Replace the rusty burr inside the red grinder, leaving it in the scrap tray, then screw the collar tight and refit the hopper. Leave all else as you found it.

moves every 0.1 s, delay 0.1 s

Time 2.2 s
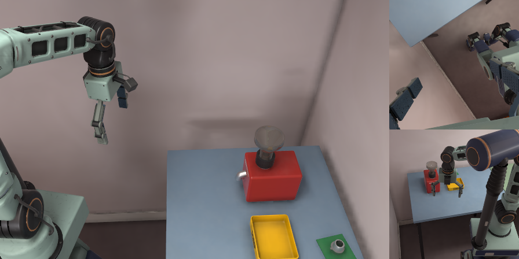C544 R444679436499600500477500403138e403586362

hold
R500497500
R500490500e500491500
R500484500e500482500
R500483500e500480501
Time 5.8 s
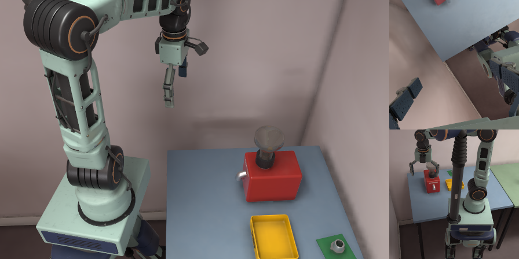C544 R487672463499600500477500403138e445579389

R510500497e497500505
R523501494500500499500
R538505490
R548509487
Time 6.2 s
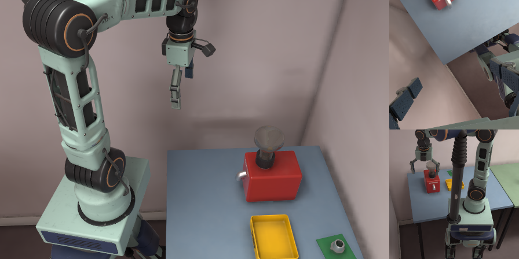C544 R494672462500600500477500403138e445579391

R555512485
R557514485
R557515485
R557515484
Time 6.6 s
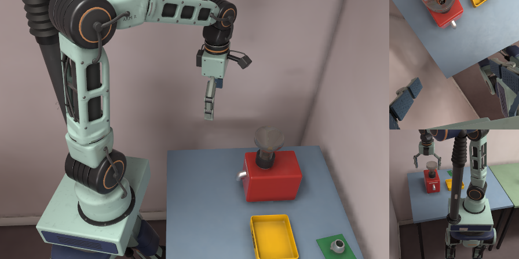C544 R517677455499600500477500403138e451580401

R556515484
R555516485
R554516486
R549516487
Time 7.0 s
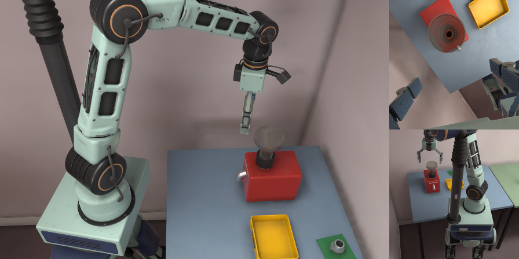C544 R542684448499600500477500403138e465584412

R538514490
R524511494
R511506498
hold
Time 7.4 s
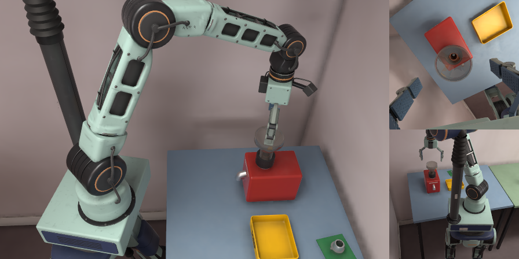C544 R557690444500600500477500403138e477590418

R500499500500500500500
hold
hold
R498512502500500500474
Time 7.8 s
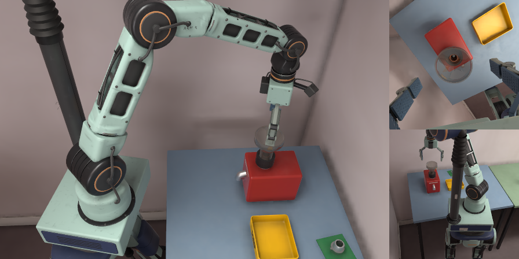C544 R557690444500600500477500403138e478591418

R498523503
R499527503
R500523501
R499514500
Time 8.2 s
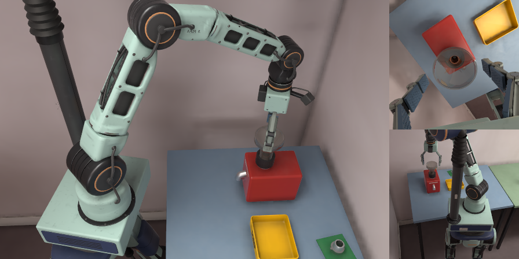C544 R556699445500600500477500403112e480592420

hold
R500500500
hold
R500500500500500500470
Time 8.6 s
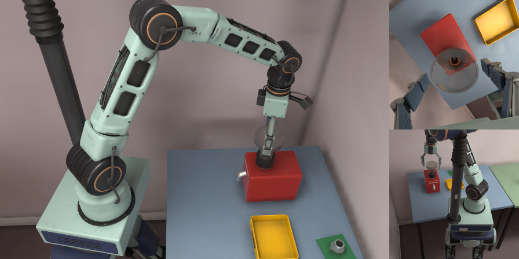C544 R556701445500600500477500403112e481593420

hold
hold
hold
hold
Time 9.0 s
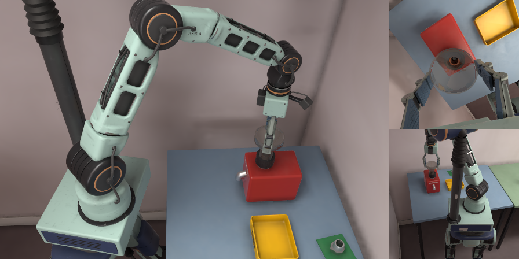C544 R556701445500600500477500403089e481593420

hold
R500498500
R500489500500500500490
R499479499
